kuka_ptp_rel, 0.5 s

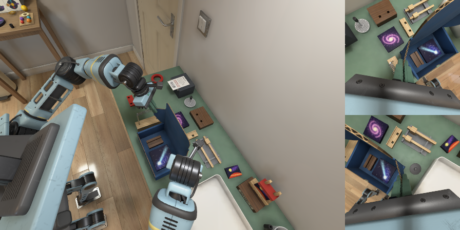R joints 145 28 -76 71 97 -94 2, 658 -152 176, 25 25 -93, 70 -71 0, 2. L joints 155 30 -93 78 -73 80 6, 650 125 178, 31 -29 -90, -69 -73 0, 2. Torso joints 210. Base. Camera 507 -267 814, 27 45 -85, 90 -43 6

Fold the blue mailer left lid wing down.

R: PTP_REL {A1 2.08, A2 -0.80, A3 -2.84, A4 5.42, A5 -4.01, A6 0.20, A7 25.21}
R: GRIP(0.0)
L: PTP_REL {A1 -0.40, A2 -2.33, A3 2.65, A4 5.41, A5 -9.88, A6 3.59, A7 27.62}
L: GRIP(0.0)
